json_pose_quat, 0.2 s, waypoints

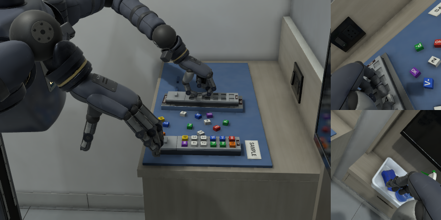R 318 -347 261, 0 0 -100, 100 0 0, 96, tips 15 -12 123, 21 106 124, 4 106 125, -13 107 122, -28 104 102. L 499 263 43, 3 -1 -100, -99 15 -3, 4, tips 18 -33 107, 18 -58 108, 7 -45 63, -11 -42 56, -22 -42 51. Base. Camera 403 -959 643, -1 89 -47, 100 0 -3
{"right": {"position": [0.318, -0.347, 0.261], "rotation": [0.000, -0.707, -0.707, 0.000], "gripper": 0.096, "thumb": [0.015, -0.012, 0.123], "index": [0.021, 0.106, 0.124], "middle": [0.004, 0.106, 0.125], "ring": [-0.013, 0.107, 0.122], "little": [-0.028, 0.104, 0.102]}, "left": {"position": [0.499, 0.263, 0.043], "rotation": [0.010, -0.651, 0.759, -0.014], "gripper": 0.004, "thumb": [0.018, -0.033, 0.107], "index": [0.018, -0.058, 0.108], "middle": [0.007, -0.045, 0.063], "ring": [-0.011, -0.042, 0.056], "little": [-0.022, -0.042, 0.051]}, "base": [0.000, 0.000, 0.000]}

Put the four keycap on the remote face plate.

{"right": {"position": [0.319, -0.347, 0.260]}, "left": {"position": [0.499, 0.263, 0.039], "gripper": 0.000, "thumb": [0.018, -0.038, 0.104], "index": [0.019, -0.052, 0.105], "ring": [-0.011, -0.043, 0.056], "little": [-0.021, -0.042, 0.051]}}
